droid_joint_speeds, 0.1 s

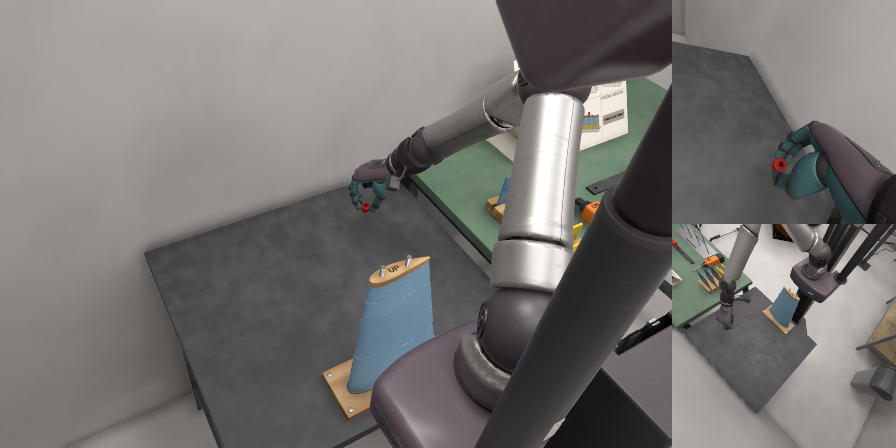R joints 41 59 26 89 34 19 -93, 606 -119 161, 1 -1 -100, 85 53 0, 14, tips 15 32 124, 24 61 126, 7 60 125, -10 42 56, -22 42 51. Torso joints 778. Base. Camera -170 432 1041, 60 -37 -71, -48 -88 4

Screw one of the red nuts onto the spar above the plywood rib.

[0.14, -0.47, 0.24, 0.53, -0.27, 0.41, -0.33, 1.00, 0.000, 0.000, 0.000, 0.000, 0.000, 0.000, 0.000, 0.000, 0.000, 0.000, 0.000, 0.000, 0.000, 0.000, 0.000, 0.000, 0.000, 0.000, 0.00]
